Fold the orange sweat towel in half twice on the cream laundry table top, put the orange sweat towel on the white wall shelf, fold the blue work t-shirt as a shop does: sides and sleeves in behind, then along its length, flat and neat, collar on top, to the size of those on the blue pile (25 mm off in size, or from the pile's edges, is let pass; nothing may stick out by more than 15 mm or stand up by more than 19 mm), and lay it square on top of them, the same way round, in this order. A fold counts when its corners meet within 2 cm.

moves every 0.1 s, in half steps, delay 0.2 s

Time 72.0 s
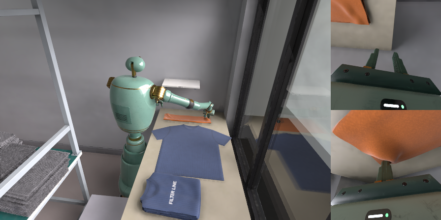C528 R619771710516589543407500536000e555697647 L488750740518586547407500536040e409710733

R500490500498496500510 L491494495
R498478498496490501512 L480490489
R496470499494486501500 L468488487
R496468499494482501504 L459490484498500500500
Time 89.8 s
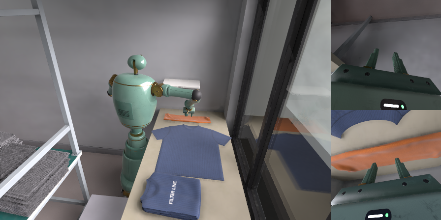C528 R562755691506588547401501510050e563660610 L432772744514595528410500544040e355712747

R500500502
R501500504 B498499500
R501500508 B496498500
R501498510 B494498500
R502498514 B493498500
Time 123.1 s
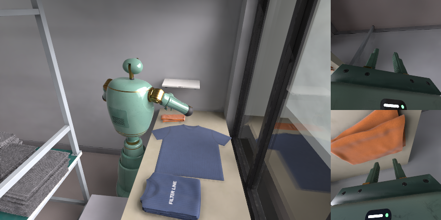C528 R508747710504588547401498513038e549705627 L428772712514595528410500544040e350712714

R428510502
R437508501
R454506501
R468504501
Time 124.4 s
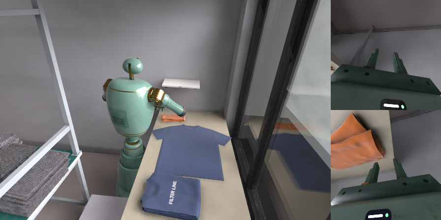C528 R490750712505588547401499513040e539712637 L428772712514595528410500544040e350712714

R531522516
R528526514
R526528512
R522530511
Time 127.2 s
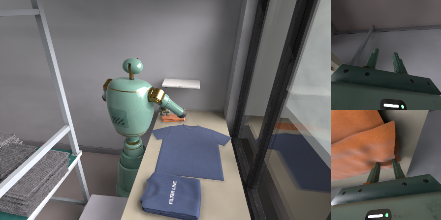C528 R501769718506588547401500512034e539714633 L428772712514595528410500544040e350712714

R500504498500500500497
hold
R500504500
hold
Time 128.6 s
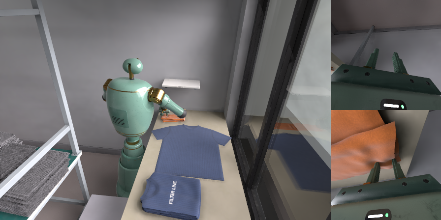C528 R501769718506588547401500512034e539714633 L428772712514595528410500544040e350712714

R502504500
R502504500500500502494
R504506499
R504504497498500500495
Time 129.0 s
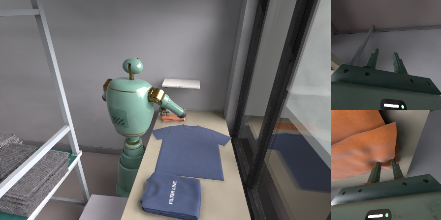C528 R502769718506588547401501512025e539714633 L428772712514595528410500544040e350712714

R506504499
R504506499500500500494
R506506499
R506506497498500500493
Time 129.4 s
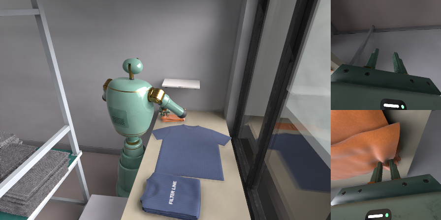C528 R503769718506588547401500512016e539714633 L428772712514595528410500544040e350712714

hold
R506506499500500500495
hold
R506506497498502500495
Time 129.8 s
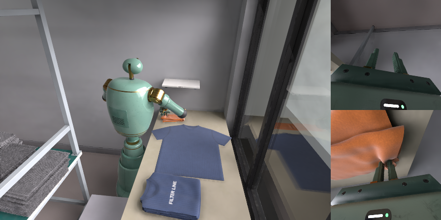C528 R503769718506588547401500512009e540714632 L428772712514595528410500544040e350712714

R508506499498502500495
hold
hold
R504506499
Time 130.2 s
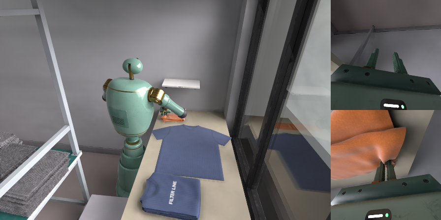C528 R504768718506588547401500512007e540713632 L428772712514595528410500544040e350712714

hold
hold
R504506499
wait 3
R504504499
R504500499
R504496497
R504490497
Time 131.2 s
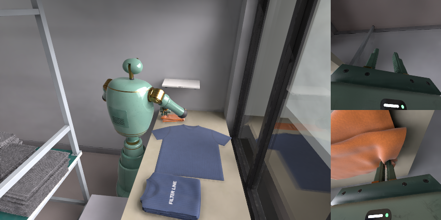C528 R504768718506588547401500512007e540713632 L428772712514595528410500544040e350712714

R504482497
R504476497
R502472498
R502472498
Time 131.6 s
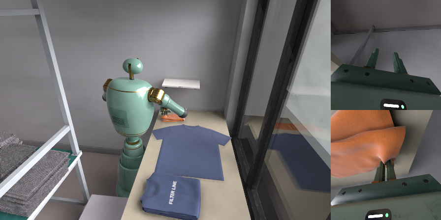C528 R505765718506588547401500512007e542712631 L428772712514595528410500544040e350712714

R502476498
R500482498
R502488498
hold
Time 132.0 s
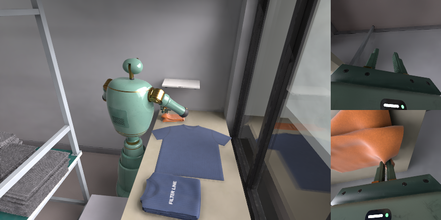C528 R505760717506588547401500512007e543710632 L428772712514595528410500544040e350712714

R500498500
hold
hold
R506488499
R514472498502500500500
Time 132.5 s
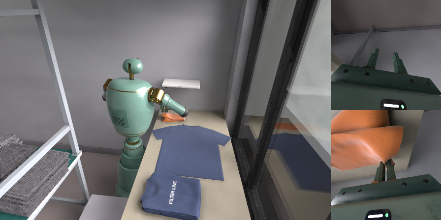C528 R505759717506588547401500513007e543710632 L428772712514595528410500544040e350712714

R524458497504500499500
R532448495504500499500
R544440494506500499500
R551436493508500499500
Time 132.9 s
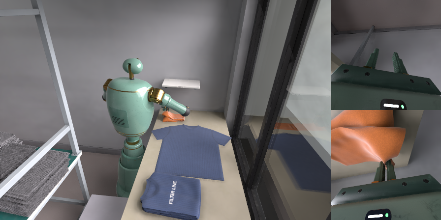C528 R510751716506587549401500512007e547706630 L428772712514595528410500544040e350712714

R559436491508500499500
R565442489506500499500
R571448490508500499500
R575454489508500499500
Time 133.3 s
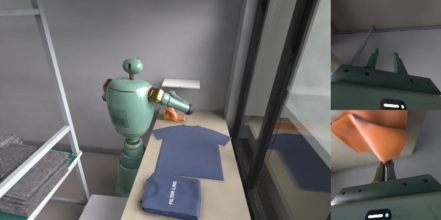C528 R523737715507584553401500512007e555698622 L428772712514595528410500544040e350712714

R579464486504500501500
R581472488503500504500
R583478490503502506500
R583484490503502506500
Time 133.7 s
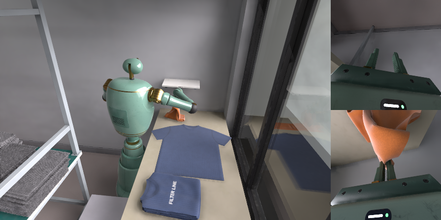C528 R540729712505582557401498512007e560690613 L428772712514595528410500544040e350712714

R585492488501500506500
R585500488501500508500
R585508490501500508500
R583516490501500508500
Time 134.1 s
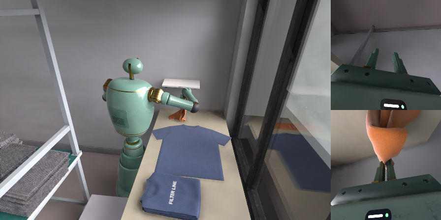C528 R558728710501582557401493512007e562685606 L428772712514595528410500544040e350712714

R581522490501502508500
R579526490501502510500
R575534491501500510500
R574542493501500510500
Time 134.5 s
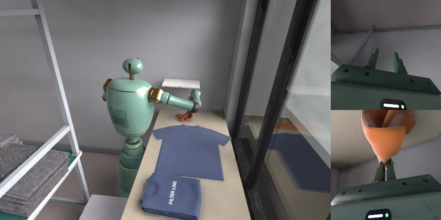C528 R576732708496582558402486512007e561685606 L428772712514595528410500544040e350712714

R568550494501500510500
R560554493501502510500
R550554495501502510500
R540550496501500508500
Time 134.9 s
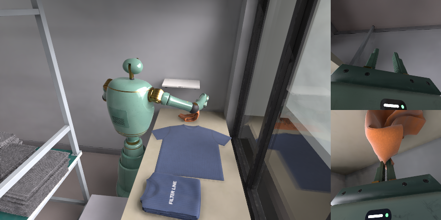C528 R591743706489580559403478512007e559690613 L428772712514595528410500544040e350712714

R526540498501500506500
R516530498
R508516499
R504504499500502500500
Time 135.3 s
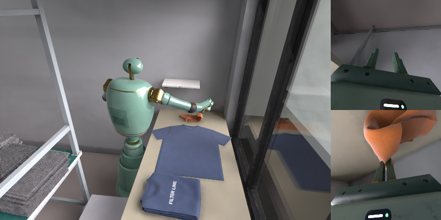C528 R598752706484579559405473512007e557694622 L428772712514595528410500544040e350712714

R500500500
R498500500500500500500
hold
hold
R500498498
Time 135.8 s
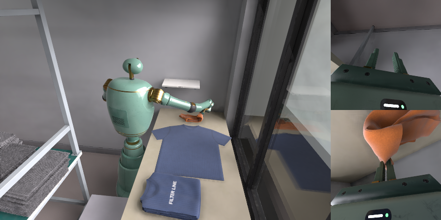C528 R598753706485579559405473512007e556694623 L428772712514595528410500544040e350712714

R498494498 L500496500500502500500
R487484496500500498500 L503490504502506498500
R475474496499500496500 L507482507501510496500
R464460491499500492500 L511474508501514494500
R452450489499500490500 L514466512501518492503
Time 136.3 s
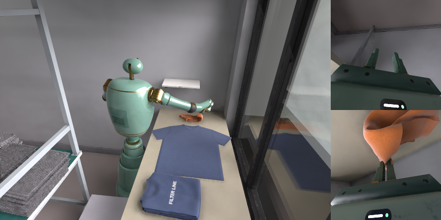C528 R595750705486580559404474512007e558693617 L429770713516595528412501547040e350711715

R440442489498498488500e519460435 L516458514503522490500
R436438489498498488500 L516454514502526488500
R433438487498500488500 L518452514502528488500
R433442487498500486500 L518452514503526490500
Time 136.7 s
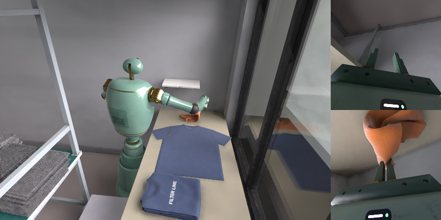C528 R585740703493581558402483512007e561686604 L432763715526593526419506559043e346706718

R436446489498498486500 L518452512503526490500
R436448491498498486500 L516454510502526488500
R436454491498498486500 L515454508504526487500
R436458491498496488500 L513452506504526489503
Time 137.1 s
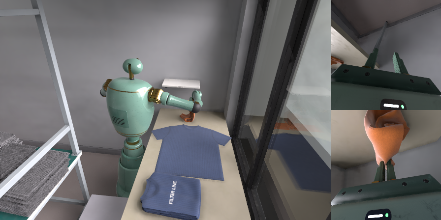C528 R570727701503582557401494512007e562679597 L436751718540589520436511576043e343699721

R434460491499492494500 L515452506503528490500
R434464491498488498500 L515452506502528488500
R434468489496486501500 L513452504502528488500
R432468490496486501500 L513452504502528488500
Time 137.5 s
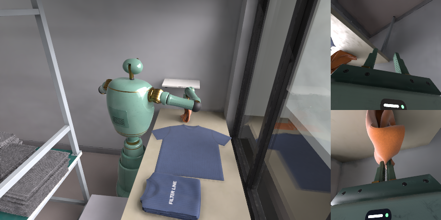C528 R557719699505582557400500509006e563677596 L439742720549586515451513586046e339693722

R432470490498486500500 L512452502502526488500
R432472492498486500500 L512452502502526488503
R432474492496486501500 L510452503502528488500e488468504
R432476494496486501500 L510454501502528488500e490470503
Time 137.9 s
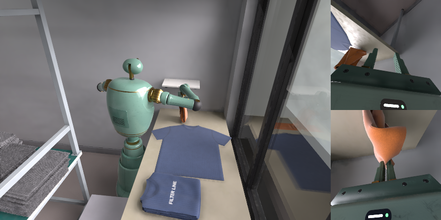C528 R543713697500583555400500499006e563676598 L442732720559581505471515595047e337687723

R431478498498486500500 L510452499502528488500
R429480500498484500500 L510454497504528487500
R430480502498480500500 L510454497504528487500
R428482504500478500500 L507454495502528488500
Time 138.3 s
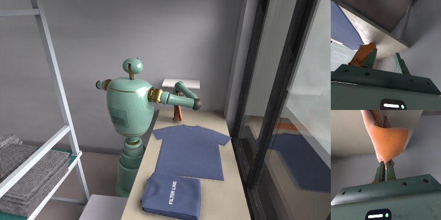C528 R528707696494584554401500489006e564677605 L444721720566575493493515599049e335681724

R426482505500474502500 L507452495502528488500
R422484505500470502500 L507454493502528488500
R422484507502470502500 L507454493502528488500
R422484507502470502500 L505456491503528490500
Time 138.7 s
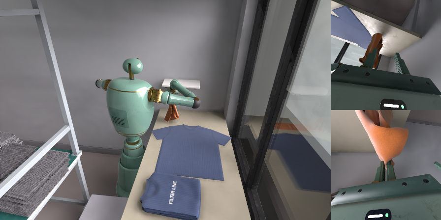C528 R512704697485584551404500472006e563678616 L446711719570569481516512598049e335679725

R420486506502470502500 L505456491504528489500
R420486508502470502500 L504456489504528487500
R418486508502470502500 L504456489502528488500
R420488508502472502500 L504458489502526488500
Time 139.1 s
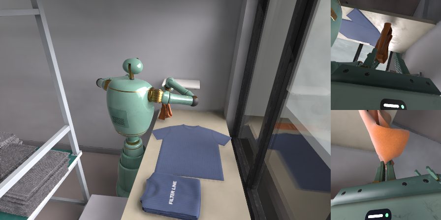C528 R495701699473583548412500452006e560680629 L447702718570564468537507593049e337678727

R430492506502474502500 L503462492503524490500
R442494504502478502500e475514548 L501468492501520492500
R456494502502484502500 L501476492501514494500
R470496502502490502500 L501484494501510496500
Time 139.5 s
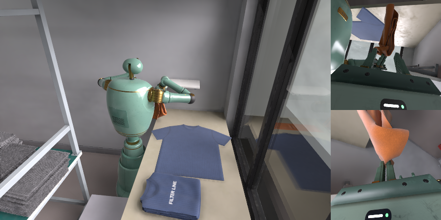C528 R479699701463583543424500435006e555681642 L447693716568559455554502584049e341678729

hold
R496498499500498500500
hold
hold
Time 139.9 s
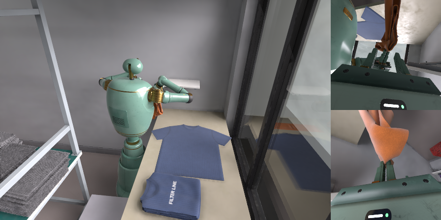C528 R474698701460582541428500431006e553682645 L448691715566557452559500581049e342678730

hold
hold
hold
hold
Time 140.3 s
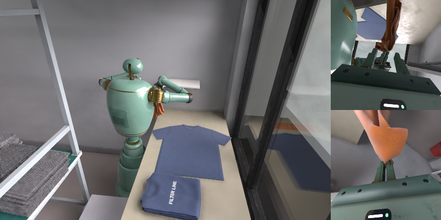C528 R474698701460582541428500431006e553682645 L448691715566557452559500581049e342678730

hold
hold
hold
hold
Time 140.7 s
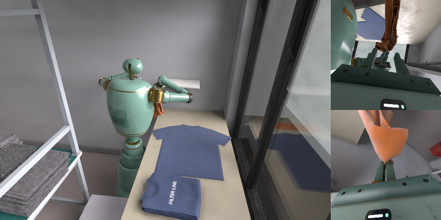C528 R474698701460582541428500431006e553682645 L448691715566557452559500581049e342678730

hold
hold
hold
hold
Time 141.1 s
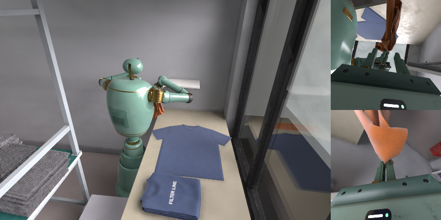C528 R474698701460582541428500431006e553682645 L448691715566557452559500581049e342678730

hold
hold
hold
hold
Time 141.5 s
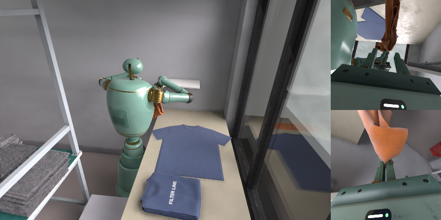C528 R474698701460582541428500431006e553682645 L448691715566557452559500581049e342678730

hold
hold
hold
hold
